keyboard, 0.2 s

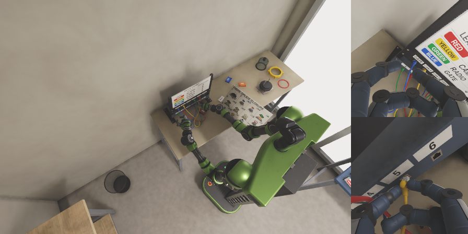R 167 1635 954, -45 64 62, 87 45 18, 0, tips 0 -20 147, 12 5 141, -12 -22 98. L -26 1400 678, -40 55 74, 51 -53 67, 0, tips 0 13 146, 12 -21 146, -12 22 97. Base. Camera 2552, -4 89 45, 100 5 0

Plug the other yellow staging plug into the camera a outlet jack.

R> a1 thumb 0 13 -5
